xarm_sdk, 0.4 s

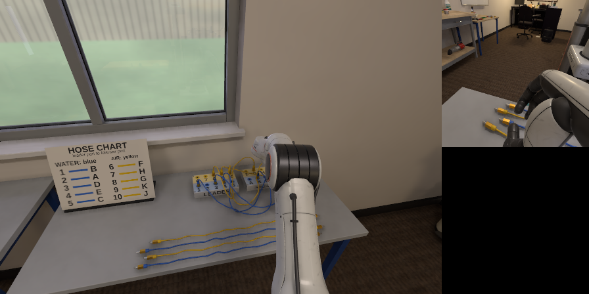R 544 -307 99, -2 -50 -86, -100 -1 3, 10, tips 24 44 154, 25 89 156, 9 61 105, -14 57 94, -30 56 84. Base. Camera 29 140 775, 82 -15 -56, -18 -98 0
arm.set_servo_cartesian([544.5, -307.4, 98.7, 177.7, -30.3, -88.2])
arm.set_gripper_position(60)
arm.move_thumb(24.4, 44.3, 154.2)
arm.move_index(25.1, 89.4, 156.5)
arm.move_middle(8.7, 61.2, 105.4)
arm.move_ring(-14.0, 57.0, 94.0)
arm.move_little(-30.1, 55.7, 84.2)
base.move(0.0, 0.0, 0.0)

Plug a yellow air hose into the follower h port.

arm.set_servo_cartesian([535.4, -331.9, 55.8, 179.9, -31.4, -99.7])
arm.move_thumb(24.3, 44.4, 154.1)
arm.move_index(25.1, 89.6, 156.3)
arm.move_middle(8.6, 61.5, 105.7)
arm.move_little(-30.5, 55.9, 84.3)
